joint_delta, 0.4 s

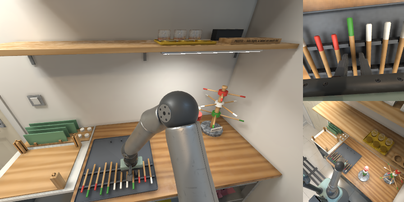R joints -4 32 26 125 -37 26 59, 427 179 23, 9 0 -100, 0 100 0, 23. Torso joints 548. Base. Head -9 30. Camera 22 137 724, 85 -13 -51, -15 -99 0

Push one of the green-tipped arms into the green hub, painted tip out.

R500500499500499499501477 B500500500
